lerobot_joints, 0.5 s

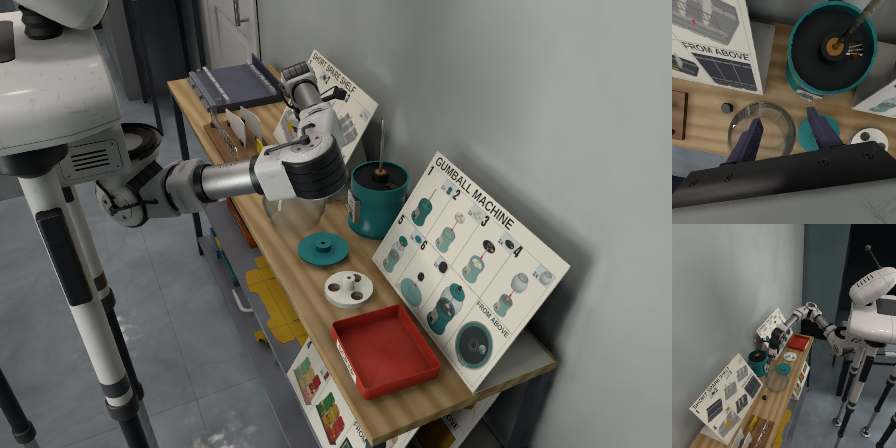R joints 45 106 -83 121 -89 78 56, 690 147 197, 31 9 -95, 39 -92 4, 62. Torso joints 680. Camera 197 -964 909, 34 72 -60, 91 -42 0
{"j1.pos": 44.5, "j2.pos": 106.4, "j3.pos": -83.2, "j4.pos": 121.5, "j5.pos": -89.3, "j6.pos": 78.5, "j7.pos": 56.3, "grip.pos": 56, "t1.pos": 680.1}

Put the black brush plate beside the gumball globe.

{"j1.pos": 52.6, "j2.pos": 104.1, "j3.pos": -84.5, "j4.pos": 121.3, "j5.pos": -108.6, "j6.pos": 68.7, "j7.pos": 62.4, "grip.pos": 56, "t1.pos": 680.1}
